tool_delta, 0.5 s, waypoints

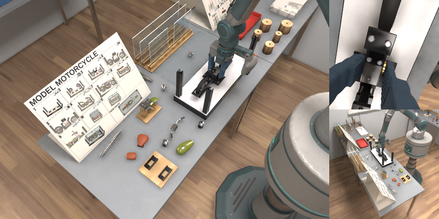R 222 873 758, 0 100 0, 78 0 -62, 34. Base. Camera 1706, -2 83 55, 100 2 0

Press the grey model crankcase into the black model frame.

R499500500500500501515 B499500500
